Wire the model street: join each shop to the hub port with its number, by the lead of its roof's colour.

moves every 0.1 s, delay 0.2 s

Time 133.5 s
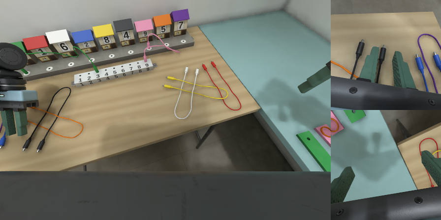C560 R596567304499600509400500492110e642538242 L389601283495564423400500506024e365533261 E500560

L500516498e502504503
L500512499
hold
L500502500
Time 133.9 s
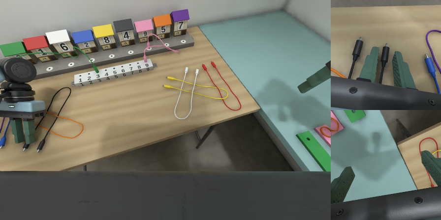C560 R596567304499600509400500492110e642538242 L389608282495564423400500506024e366535263 E500560

hold
hold
L500501500
L500502500
hold
hold
L500502500500500500476
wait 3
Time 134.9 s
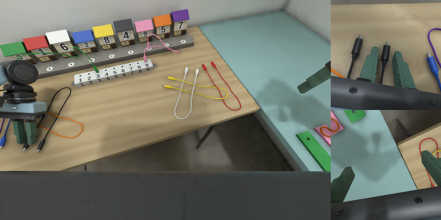C560 R596567304499600509400500492110e642538242 L389609282495564423400500506024e366536263 E500560

hold
hold
hold
hold
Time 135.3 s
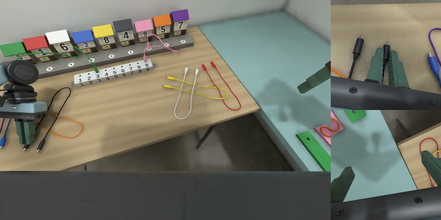C560 R596567304499600509400500492110e642538242 L390609282495564423400500506010e366536263 E500560

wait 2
L499486500
L500469500
L504458501501500500500
L510457501502499500500
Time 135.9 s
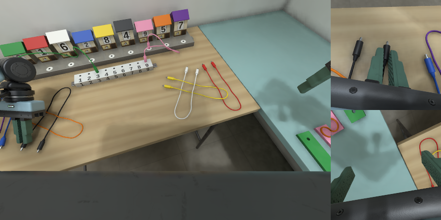C560 R596567304499600509400500492110e642538241 L390603282495564424400500506010e365534261 E500560

L524466505504498500500e501485498
L537477508507498500500e506485507
L545488510508498500500e510489514
L548495510509497499500e511492515
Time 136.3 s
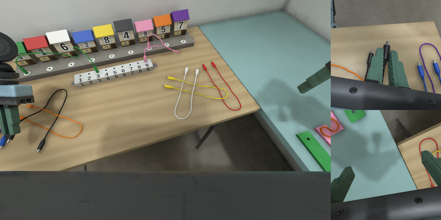C560 R596567304499600509400500492110e642538242 L399588284496570428400499505010e365527260 E500560

L549498510510496499500e514492518
L549499511510497499500e515493519
L549498511510497499500e517493520
L548499511510497500500e520491521
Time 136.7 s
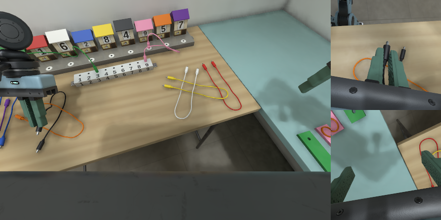C560 R596567304499600509400500492110e642538242 L420586289499579439400499500010e371524267 E500560

L549499511510497500500e522489521
L549498511510497499500
L548498511510497500500
L548498511510497500500
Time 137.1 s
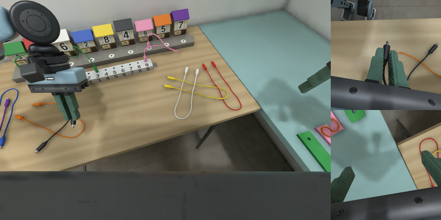C560 R596567304499600509400500492110e642538242 L442585293501587451400499496010e380519276 E500560

L548497511510497500500e532487520
L548497512510497500500
L548497512510496500500
L547498511509497501500
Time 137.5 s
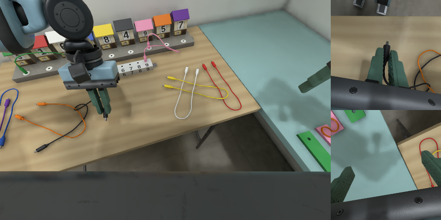C560 R596567304499600509400500492110e642538242 L463583298502594465400499492010e394514285 E500560

L547497511509497501500e542488515
L548497511510497501500
L548497511511497501500
L546497511510497501500
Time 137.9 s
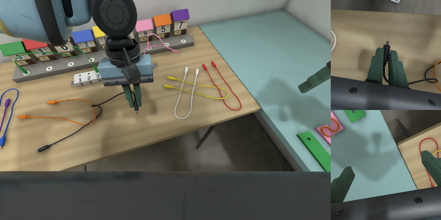C560 R596567304499600509400500492110e642538242 L484582303502598478401499487010e412510292 E500560

L540497510508498501500e539491504
L533498507507499500500
L518499504504499500500
L505499502
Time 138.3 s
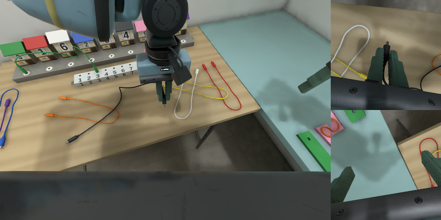C560 R596567304499600509400500492110e642538242 L502581307501600491401500483010e429507294 E500560

hold
hold
L500500499
hold
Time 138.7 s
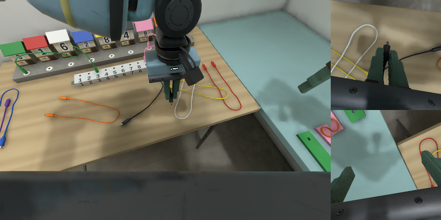C560 R596567304499600509400500492110e642538242 L503581307501600492402500483010e430506295 E500560

hold
hold
hold
hold
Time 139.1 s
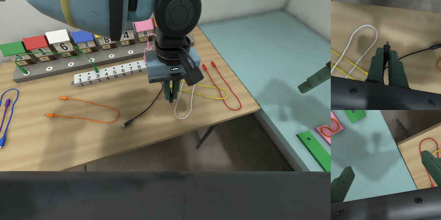C560 R596567304499600509400500492110e642538242 L503581307501600492401500483010e430506295 E500560

L491495507504499500500
L480489515507499501500
L470483522510498502500
L464480526512498503500
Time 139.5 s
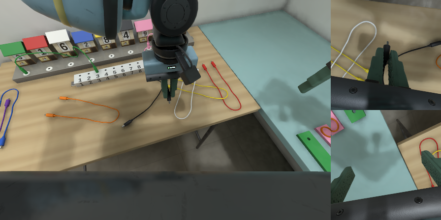C560 R596567304499600509400500492110e642538242 L499579310501600497402500482010e426504293 E500560

L462478528513498503500e469492489
L461480529513498503500e468498490
L459485530514497503500e467505492
L458491531515497503500e469505491
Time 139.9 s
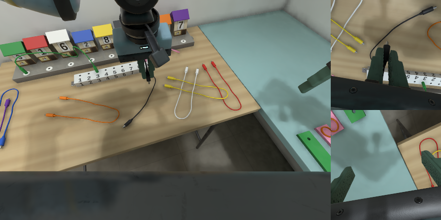C560 R596567304499600509400500492110e642538242 L483570322497599516402500479010e413500289 E500560

L458500531514497504500
L458505531514498504500
L460512529514498504500e475515494
L461519528513498504500e476523497
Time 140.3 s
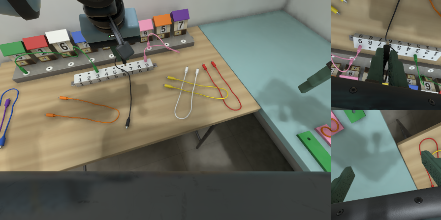C560 R596567304499600509400500492110e642538242 L464568336491593536403500475010e401503285 E500560

L463524527513498504500
L464526526513497504500
L466528525511498503500
L470529524510499503500
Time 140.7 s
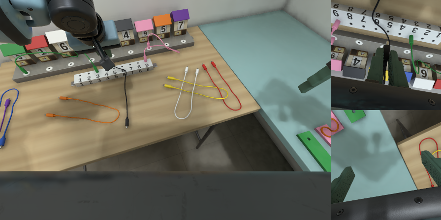C560 R596567304499600509400500492110e642538242 L448578348484583553404500471010e391513283 E500560

L479529519507499502500e496516502
L488526514504499501500
L496515507
L499505502
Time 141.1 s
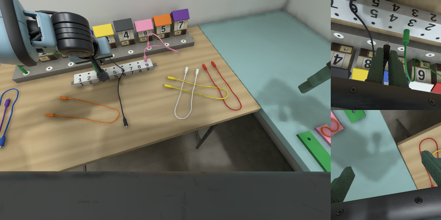C560 R596567304499600509400500492110e642538242 L438590356481577561405500469010e389520284 E500560

hold
hold
hold
hold
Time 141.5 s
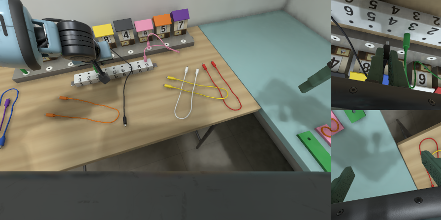C560 R596567304499600509400500492110e642538242 L438592357481577561405500469010e389521284 E500560

hold
L500503500
L500507501
L499511501
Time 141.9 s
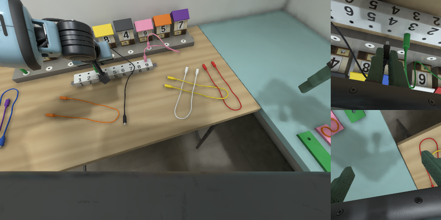C560 R596567304499600509400500492110e642538242 L438592357481577561405500469010e389521284 E500560

L499511501
L500510500
L500509500
L500507500
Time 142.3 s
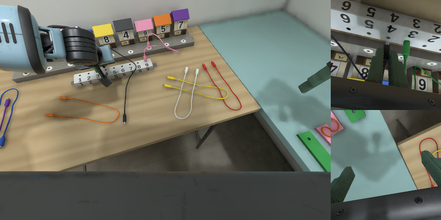C560 R596567304499600509400500492110e642538242 L438597357481577561405500469010e389524285 E500560

L500507500
hold
hold
hold
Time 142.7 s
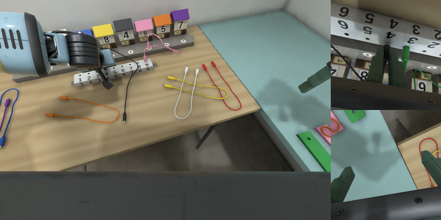C560 R596567304499600509400500492110e642538242 L438598357480576562405500469010e389525286 E500560

L500509500e503501502
L500514500
L500518500
L500521500
L500518499
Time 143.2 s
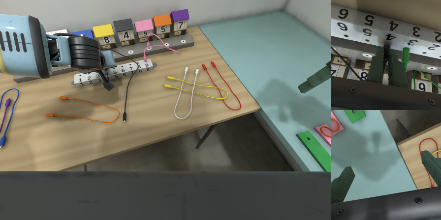C560 R596567304499600509400500492110e642538242 L438600358480575563405501469010e390526287 E500560

hold
L500513498
L500508498
L500503499
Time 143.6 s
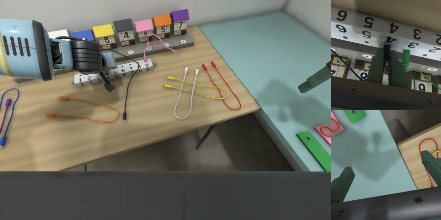C560 R596567304499600509400500492110e642538242 L438600358480574564405501469010e390527287 E500560

L500499499
hold
L500498499
hold
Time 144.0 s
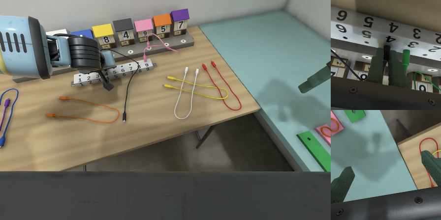C560 R596567304499600509400500492110e642538241 L438600357481576562405501469010e390526286 E500560

hold
L500500500
hold
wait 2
L500500499500500500510
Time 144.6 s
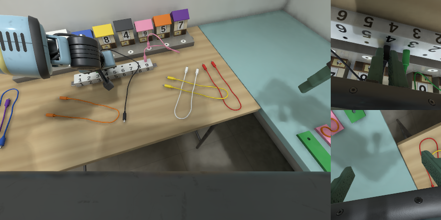C560 R596567304499600509400500492110e642538242 L438600358481577561405501469010e390526286 E500560

hold
hold
hold
hold
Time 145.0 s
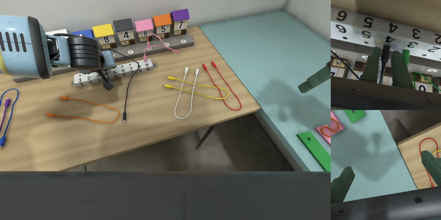C560 R596567304499600509400500492110e642538242 L438600357481577561405501469020e390526286 E500560

hold
L503489489
L507477477500500501500
L509465473e494478491
L509459475498500500500
L509459478494500498500
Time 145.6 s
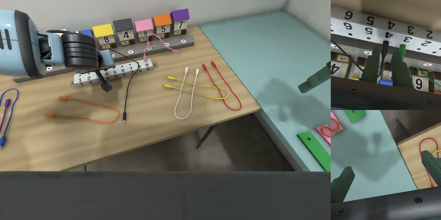C560 R596567304499600509400500492110e642538242 L440591350480576562405500470020e388521283 E500560

L509466481490500497500
L508482487486501496500
L508496491483502495500e503494500
L508503493482501494500e505498503
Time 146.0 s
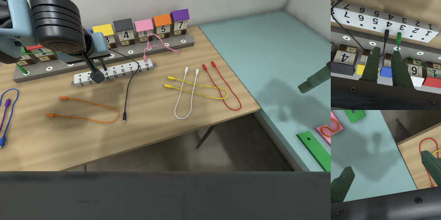C560 R596567304499600509400500492110e642538242 L444577341484584551404500471020e386513280 E500560

L509504493483501495500e506501505
L508504493482502495500e508503507
L507503493482502495500
L508503493482501495500
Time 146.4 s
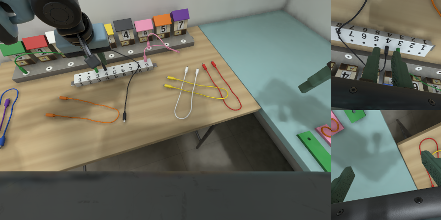C560 R596567304499600509400500492110e642537242 L447579338492596527404500473020e389513281 E500560

L508504492482501495500
L508503493483502495500
L507503493482502496500
L507502492482502496500
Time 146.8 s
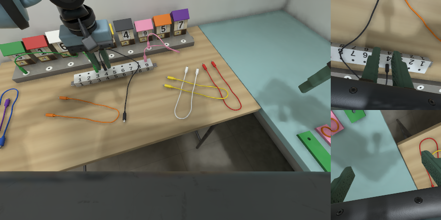C560 R596567304499600509400500492110e642538242 L451580335500600500403500476020e392517285 E500560

L507503492482501496500
L507504493483501496500
L507504493482502496500e517509510
L507504492482502496500
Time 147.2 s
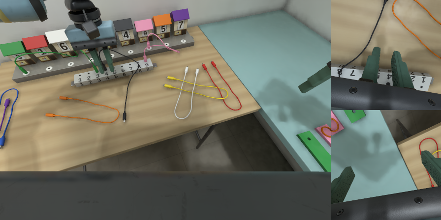C560 R596567304499600509400500492110e642538242 L454581332506596473402500478020e399522290 E500560

L508505493482501496500
L507505493482501496500
L507504493482502497500
L507507492482502497500
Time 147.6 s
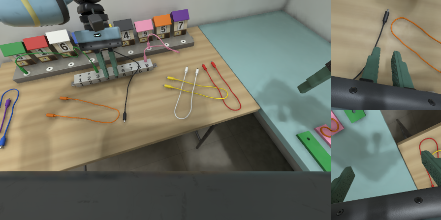C560 R596567304499600509400500492110e642538242 L457583329511585448402500480020e407528295 E500560

L506512491483502497500
L504519490486501498500
L502523490489501498500
L501516494493501499500
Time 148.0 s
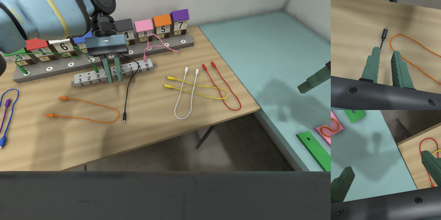C560 R596567304499600509400500492110e642538242 L459589325512568428401500483020e416538298 E500560

hold
hold
hold
L501503490501501500497e490497499
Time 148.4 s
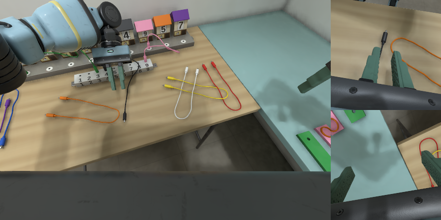C560 R596567304499600509400500492110e642538242 L460593323512564424401500484020e418542299 E500560

L504506480501502499500e482495496
L505508473500503499500
L506510471500503500500
L506516474500503500500
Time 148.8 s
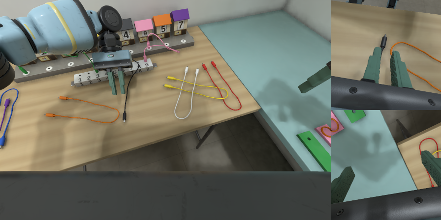C560 R596567304499600509400500492110e642538242 L461595316510564424401501487017e412541297 E500560

L504520480500502500500
L502522488500501500500
L501521495
L500518498e502506500
